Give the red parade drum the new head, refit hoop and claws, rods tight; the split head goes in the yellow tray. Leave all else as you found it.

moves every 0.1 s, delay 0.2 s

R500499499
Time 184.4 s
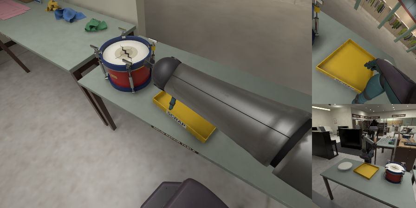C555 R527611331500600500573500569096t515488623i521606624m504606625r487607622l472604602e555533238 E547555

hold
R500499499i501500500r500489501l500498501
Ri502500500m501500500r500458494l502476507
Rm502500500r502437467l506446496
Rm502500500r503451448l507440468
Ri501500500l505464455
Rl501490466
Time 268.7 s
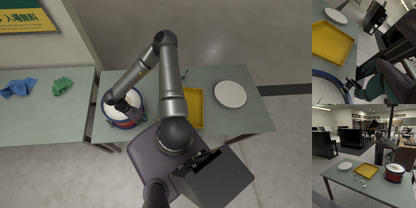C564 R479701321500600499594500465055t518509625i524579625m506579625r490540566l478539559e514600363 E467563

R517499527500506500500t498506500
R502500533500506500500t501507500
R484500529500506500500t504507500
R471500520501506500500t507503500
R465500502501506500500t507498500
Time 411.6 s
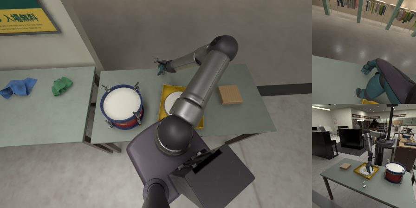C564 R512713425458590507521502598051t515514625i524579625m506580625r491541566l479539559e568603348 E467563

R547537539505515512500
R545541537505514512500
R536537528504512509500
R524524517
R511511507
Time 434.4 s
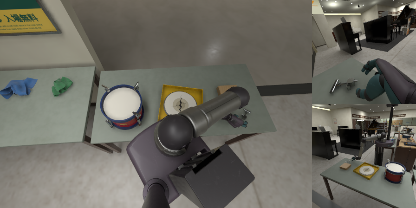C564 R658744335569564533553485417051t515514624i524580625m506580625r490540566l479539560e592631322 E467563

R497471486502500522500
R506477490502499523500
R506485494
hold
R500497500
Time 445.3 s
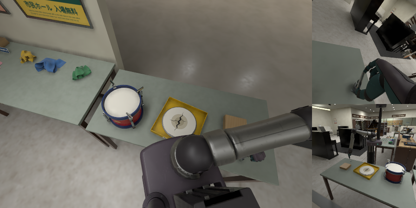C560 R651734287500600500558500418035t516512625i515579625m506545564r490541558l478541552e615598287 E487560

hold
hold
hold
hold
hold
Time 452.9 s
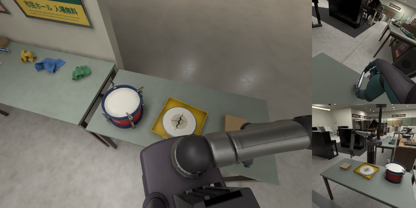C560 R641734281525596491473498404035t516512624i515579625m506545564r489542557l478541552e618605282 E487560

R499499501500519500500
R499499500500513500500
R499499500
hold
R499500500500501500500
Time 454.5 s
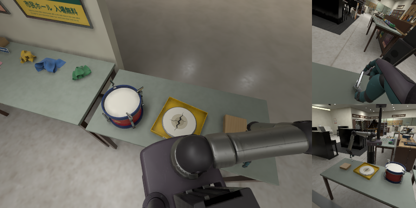C560 R641734281522596486452498412049t515502624i515590625m506544568r490542559l478541554e618608280 E487560

R497487502r500500502l500500503
R495478503m500500502r500500502
R493472504m500500501
R492469504
R492468504l501500501
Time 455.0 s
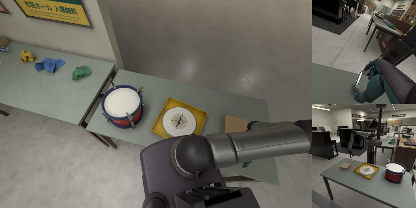C560 R640730282522596486452498412050t515503624i515591625m506543574r490540565l478540559e618603279 E487560

R493473503
R495483502
hold
hold
hold
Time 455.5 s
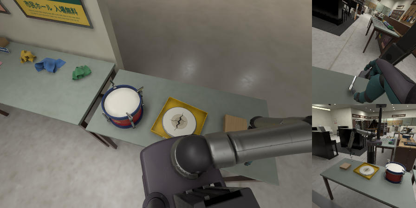C560 R638719283522596486452498412050t515503624i515591625m506544574r490540566l479539560e616595279 E487560

hold
Ri500501500m500500501
Rt500497500i502505500m499501511
Rt500491500i505510500m499509532
Rt500488499i506509500m499537546
Rt500489499i506509499m501559536
Rm501545516
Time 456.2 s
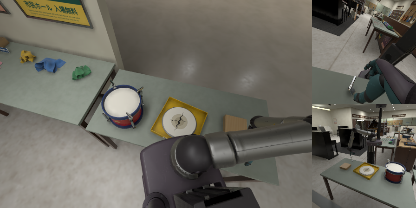C560 R638719283522596486452498412062t515496624i519599625m505547599r490540566l479539560e616595279 E487560

Rm501527501
Rm500510499
Rm500506500
hold
hold
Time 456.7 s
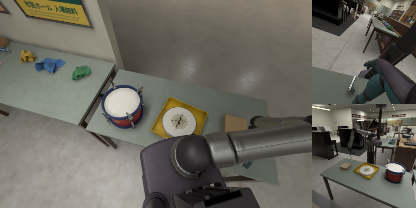C560 R638719283522596486452498412096t515488623i523606624m506605625r490540566l479539560e616595279 E487560

Rm500499500
Ri498500500m499482499
Ri495500500m499455487
Ri493500499m500444463
Ri494500499m501462456
Rm501484469
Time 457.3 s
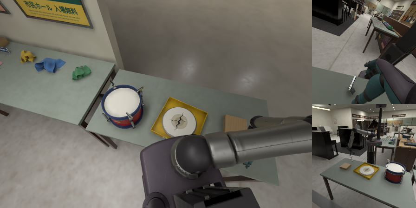C560 R638719283522596486452498412080t515488623i518605624m505559609r490540566l479539560e616595279 E487560

hold
Rm500498493
Rm500500495
R500500500t500512501i500488502
R502504499t500515501
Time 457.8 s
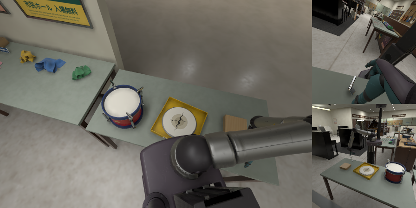C560 R638719283522596486452498412072t515488623i515606623m506543575r490540566l479539560e616595279 E487560

R504509498500501500500t500508501i500490502
R506512497t500502500i500497500
R507514497t500505501i500493501m500500499r500500499l500500499
R507514497t500501500i500501500m501500500r501500500l500499500
R506515497500501500500t500505500i500497500r500500499
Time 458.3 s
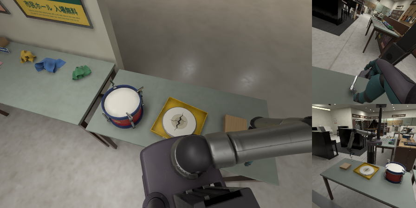C560 R640723282522596485451498413052t515501625i515591626m506544574r490540566l479540559e617598279 E487560

R506516497t500499500i500502500m500500501r500500501
R505518497t500504500i500496500m500500499r500500499l500500499
R504518497t500499500i500500499m499500500r500500501l500501500
R503517497t500503500i500498500
R502513498t500503500i500496500m500500501l500500501
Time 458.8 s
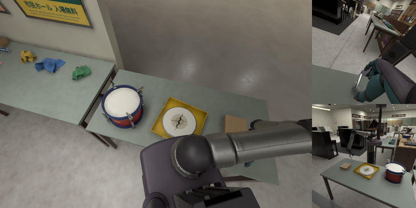C560 R642729281522597485450498413047t515505625i515589626m506544574r490540565l479539559e618605279 E487560

R502509499i500495500
R501505499t500503500
Rt500503500i500496500
Ri500495500
R499500500t500503500i500495500
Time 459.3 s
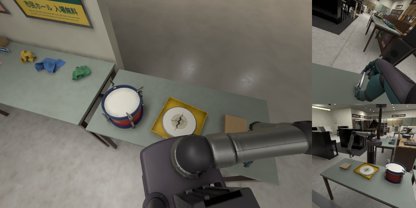C560 R643733281522596485450498413040t515509625i515584625m506544574r490540566l478539560e618609280 E487560

Ri500495500
Rt500503500i500495500
Rt500501500i500498500r500500499
Rt500506499i500494499m500500497r500500498l501500498
Rt500507499r500500497
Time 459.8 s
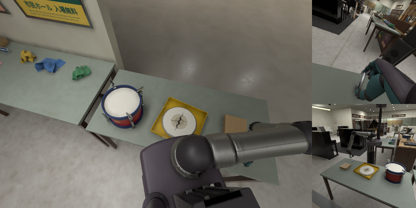C560 R643733281522596485450498413036t515510625i515579626m506544574r490540566l478539560e618609280 E487560

Rt500508499i500492499m500500497r500500497l501500497
Rt500508500m500500497r500500497
Rm500500497r500500497l500500497
Ri501492500m500500497r500500497
Rm500500497r500500497l500501498
R497499500
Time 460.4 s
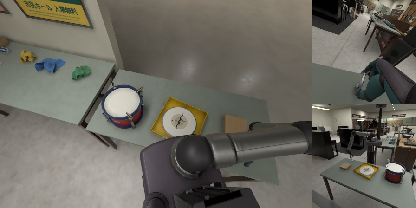C560 R643733281522596485450498413035t515511624i514578625m506544569r490540561l479539555e618609280 E487560

R495499501i501492499m500500497r500501498l500501498
R494500501500499499500
R493500502500498499500
R494500501500493500500r500502499l500501499e500498499
R495500500500487500500e499494502
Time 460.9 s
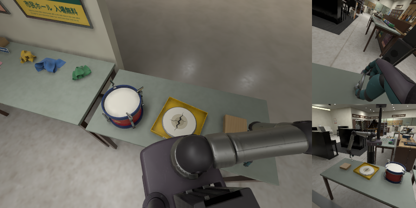C560 R642733281522596485451498413035t515511625i515578626m506544565r490541558l479540553e618608280 E487560

R497500499500481500500
R498500499500478500500
R498499499500476500500
R498499499500475500500
R499500498500475500500
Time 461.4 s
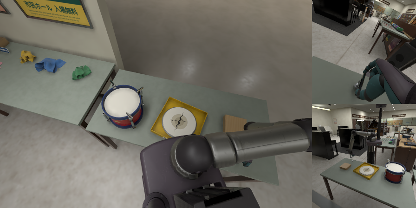C560 R641734281525596490470498405035t515511625i515578625m506544565r490542557l478541552e618605282 E487560

R499500498500475500500
R499500499500476500500
R499500499500476500500
R499499499500476500500e498494504
R499499499500475500500
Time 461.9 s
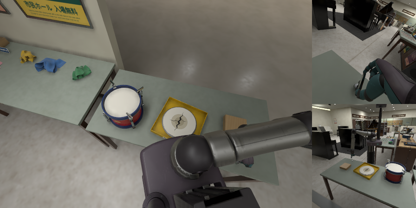C560 R641734281527596499504498400035t515511625i515578625m506544565r490542557l478541552e616601286 E487560

R499500498500475500500
R499500498500475500500
R499500498500476500500
R499499499500476500500
R499499499500476500500
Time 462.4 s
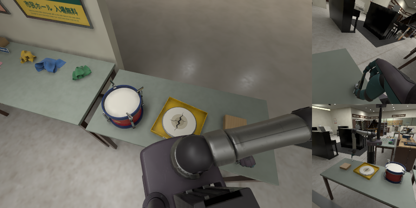C560 R641734281525596508537498407035t515511625i515578625m506544565r490542557l478541552e616599287 E487560

R499499498500475500500
R500500499500475500500
R500500499500475500500
R500500499500480500500
R499500499
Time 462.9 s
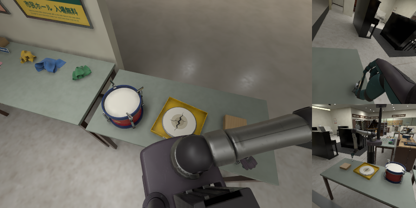C560 R641734281521597516566498425035t515511625i515578625m506544565r490542557l478541552e616598285 E487560

hold
hold
hold
hold
Rt500505500i501495500
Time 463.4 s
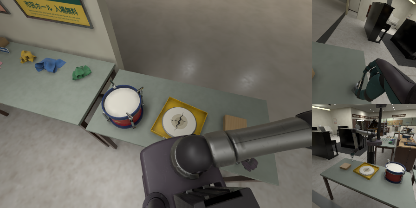C560 R641734281518597519576498435035t515511625i515578626m506544565r490542557l478541552e616598283 E487560

Rt500502500i500498500
Rt500499500i500501500
Rt500497500i500503500
Rt500495500i500506500m500500501
R499499500t500490500i500512500m500499505r500499502l501498502
Rt500495500m500500506r500497504l501498503
Ri500505500m500500506r500499506l500499506
R499497500m500500505r500500505
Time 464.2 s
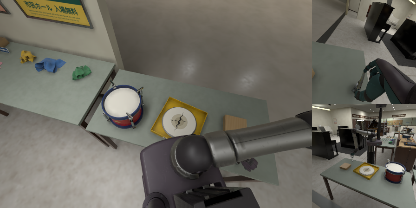C560 R641734281518597519576498435048t515503625i515588626m506543568r491541559l479540553e616598283 E487560

R497491498l500500503
R496482496r500500502
R494475495l500500501e495476490
R494470494r499500501e492471491
R493469494
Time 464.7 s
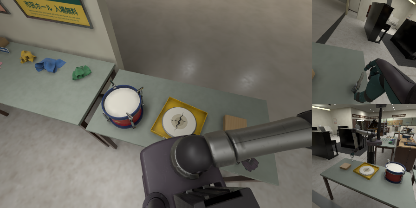C560 R640731280518597519576498435049t515503625i515591626m506543574r491541565l479539559e615594282 E487560

R493470494r500500501
R495479496
R497488498
hold
hold
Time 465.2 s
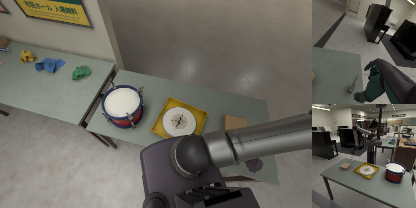C560 R639719278518597519576498435049t515503625i515591626m506543574r490541566l478539559e612584280 E487560

hold
hold
Rt500498500i501503500m500500506
Rt500493500i504508500m499503523
Rt500489499i506511499m498526543
Rt500488499i507511499m500557542
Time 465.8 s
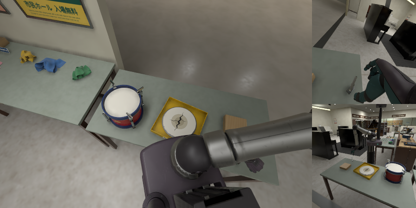C560 R638719278518597519576498435054t515500625i516595626m506543584r490541566l478539559e612583280 E487560

Rm501557524
Rm502533505
Ri501501500m501513500
Rm500505500
hold
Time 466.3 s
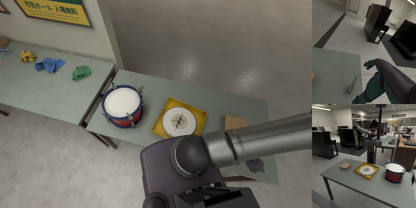C560 R638719278518597519576498435096t515488623i523606624m506604625r490541566l478539559e612583280 E487560

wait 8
R489506495506506495500t500517502i500488501m500488500e506514498
R480513491512513490500e511529499
R471521487516518486500t500515501i500488500m500489500e516546499
R469525487517520483500t500511500i500489500m500489500e517557502
R468531488517521482500t500510500i500489500m500488500e515571505
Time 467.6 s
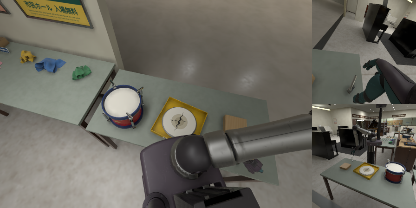C560 R635721277525594524571499429077t515503625i524594626m506596626r490541566l478539559e615590280 E487560

R469534489515520482500t500506500i500490500m500488500e511577506
R477527492511515487500t500503500i500496500m500495500e507561507
Rt500499500i500500499m500499500
Rt500505499i500498499m500498499r500500499
Rt500501500i500499500m500498500r500499500
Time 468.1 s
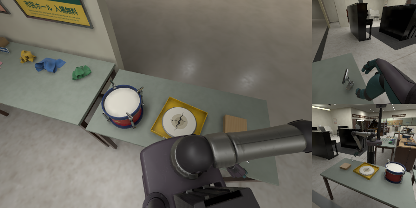C560 R625732272551580531551501414052t515513625i524580626m506581626r490541566l478539559e619615282 E487560

Rt500505499i500496500m500496499r500500499l501500500
R499500500t500499500i500500501m500499500r500500501
R504507503
R512520509500499500500i500501500
R520532514500498500500
R525540517500497500500t500499500
